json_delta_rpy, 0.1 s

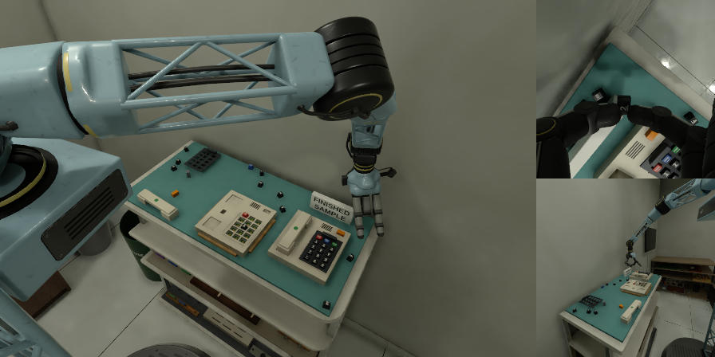R 701 -496 101, 2 -16 -99, -91 -42 5, 6, tips 0 -17 158, 30 114 166, 0 12 160, -30 114 166. Base. Camera -98 -452 896, 69 25 -68, 37 -93 3

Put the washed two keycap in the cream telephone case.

{"arm": {"position": {"x": -9.7, "y": 21.1, "z": 5.4}, "rotation": {"roll": 0.2, "pitch": -0.2, "yaw": -2.2}, "grip": 0.01}}
